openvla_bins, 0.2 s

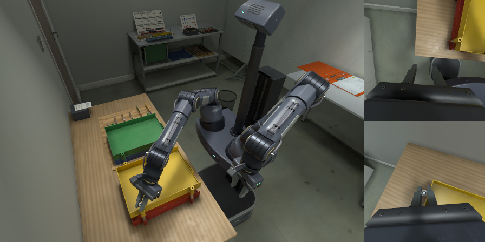R -170 346 834, -35 91 22, -78 -41 48, 13. L 211 256 773, -13 79 60, -44 -59 68, 40. Base. Camera 977, 0 -76 -65

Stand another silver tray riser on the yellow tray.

128 131 131 128 128 128 0 128 128 128 128 128 128 92 128 128 128
